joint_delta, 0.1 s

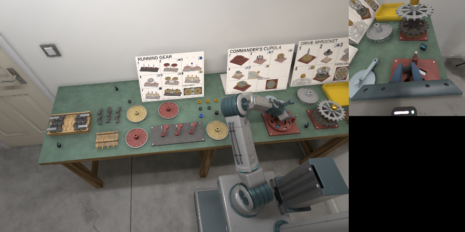R joints 73 53 -58 112 -21 9 -94, -312 -446 61, -77 -8 -63, -12 99 2, 23. Torso joints 521. Base. Camera 400 170 1127, -2 -53 -84, -100 8 -3

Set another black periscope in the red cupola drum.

R501506501500501497503477 B500500500
